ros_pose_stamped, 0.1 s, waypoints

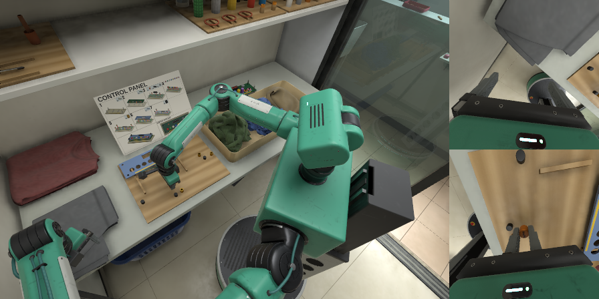R 533 66 901, 0 0 -100, 89 -46 0, 19. L 584 444 1021, 1 0 -100, 0 -100 0, 110. Base. Camera 180 417 1752, 20 -59 -78, -91 -40 6
right_pose: {position: {x: 0.5331, y: 0.0657, z: 0.9014}, orientation: {x: -0.855, y: -0.518, z: 0.001, w: 0.001}}
right_gripper: {position: 0.0191}
left_pose: {position: {x: 0.5839, y: 0.4438, z: 1.0206}, orientation: {x: 1.000, y: 0.000, z: 0.004, w: 0.001}}
left_gripper: {position: 0.1100}
base: {forward: 0.0000, left: 0.0000, turn_left: 0.000}

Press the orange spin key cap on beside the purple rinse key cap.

right_pose: {position: {x: 0.5476, y: 0.0318, z: 0.9856}, orientation: {x: -0.926, y: -0.377, z: 0.004, w: 0.001}}
right_gripper: {position: 0.0004}
left_pose: {position: {x: 0.5838, y: 0.4437, z: 1.0206}, orientation: {x: 1.000, y: 0.000, z: 0.000, w: 0.000}}
